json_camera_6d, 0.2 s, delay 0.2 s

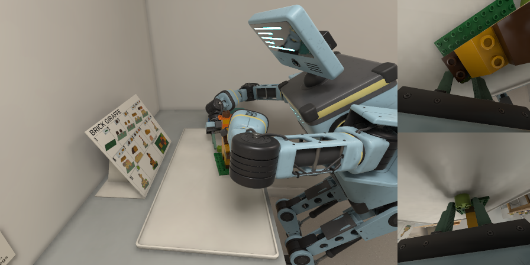R 102 65 1000, 10 94 -34, 99 -8 8, 37. L 158 135 844, -9 83 55, 65 -37 66, 35. Base. Camera 531, -5 -90 -44
{"right": {"position": [0.102, 0.065, 1.000], "rotation": [-0.049, 0.343, 0.938, 0.993, -0.082, 0.082], "gripper": 0.037}, "left": {"position": [0.158, 0.135, 0.844], "rotation": [-0.755, -0.418, 0.506, 0.650, -0.371, 0.663], "gripper": 0.035}, "base": [0.000, 0.000, 0.000]}

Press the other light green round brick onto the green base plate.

{"right": {"position": [0.101, 0.059, 0.997], "rotation": [-0.049, 0.343, 0.938, 0.993, -0.082, 0.081], "gripper": 0.020}, "left": {"position": [0.158, 0.131, 0.841], "rotation": [-0.756, -0.415, 0.507, 0.649, -0.374, 0.662], "gripper": 0.041}, "base": [0.000, 0.000, 0.000]}
